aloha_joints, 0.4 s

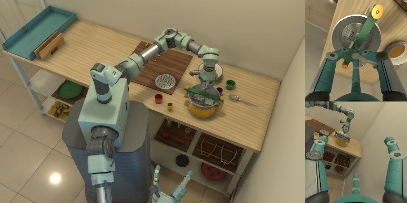R joints 23 61 30 108 -76 98 -148, 380 -344 397, 37 92 -10, 93 -37 -4, 142, tips 0 -82 147, 71 41 147, -71 41 147. L joints 104 51 -93 95 -121 120 134, 509 310 200, 0 0 -100, -65 76 0, 16, tips 0 15 145, 14 -8 146, -14 -9 146. Torso joints 351. Base. Camera 358 -790 1421, -9 62 -78, 99 12 -2
[1.821, 0.889, -1.619, 1.654, -2.119, 2.097, 2.339, 0.11, 0.000, 0.015, 0.145, 0.014, -0.008, 0.146, -0.014, -0.009, 0.146, 0.399, 1.069, 0.525, 1.879, -1.328, 1.708, -2.577, 1.00, 0.000, -0.082, 0.147, 0.071, 0.041, 0.147, -0.071, 0.041, 0.147, 0.351, 0.000, 0.000, 0.000]

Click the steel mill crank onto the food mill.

[1.777, 0.896, -1.618, 1.674, -2.130, 2.059, 2.351, 0.01, 0.000, 0.001, 0.138, -0.006, 0.001, 0.135, 0.007, 0.002, 0.133, 0.398, 1.069, 0.525, 1.880, -1.328, 1.708, -2.577, 1.00, 0.000, -0.082, 0.147, 0.071, 0.041, 0.147, -0.071, 0.041, 0.147, 0.351, 0.000, 0.000, 0.000]
